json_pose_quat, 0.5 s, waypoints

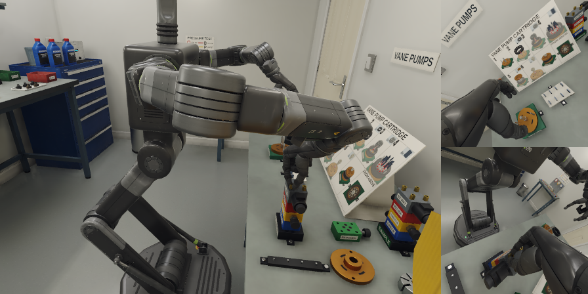R 391 -270 172, 0 -1 -100, -50 87 -1, 0, tips 14 36 124, 16 57 125, 7 44 66, -10 41 58, -21 40 53. L 414 190 247, 0 0 -100, -100 2 0, 72, tips 15 -3 125, 23 -90 126, 6 -91 126, -10 -40 66, -22 -39 59. Base. Camera 245 -865 530, -7 91 -41, 99 9 4
{"right": {"position": [0.391, -0.270, 0.172], "rotation": [0.002, 0.259, -0.966, 0.006], "gripper": 0.000, "thumb": [0.014, 0.036, 0.124], "index": [0.016, 0.057, 0.125], "middle": [0.007, 0.044, 0.066], "ring": [-0.010, 0.041, 0.058], "little": [-0.021, 0.040, 0.053]}, "left": {"position": [0.414, 0.190, 0.247], "rotation": [0.001, -0.701, 0.713, -0.002], "gripper": 0.072, "thumb": [0.015, -0.003, 0.125], "index": [0.023, -0.090, 0.126], "middle": [0.006, -0.091, 0.126], "ring": [-0.010, -0.040, 0.066], "little": [-0.022, -0.039, 0.059]}, "base": [0.000, 0.000, 0.000]}

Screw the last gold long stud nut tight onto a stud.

{"right": {"position": [0.389, -0.272, 0.173], "rotation": [0.000, -0.258, -0.966, 0.004], "thumb": [0.017, 0.045, 0.120], "index": [0.018, 0.047, 0.121], "middle": [0.007, 0.045, 0.063], "ring": [-0.011, 0.042, 0.057], "little": [-0.021, 0.041, 0.051]}, "left": {"position": [0.413, 0.189, 0.247], "gripper": 0.073, "thumb": [0.015, -0.002, 0.125], "index": [0.023, -0.091, 0.126], "little": [-0.021, -0.039, 0.059]}}
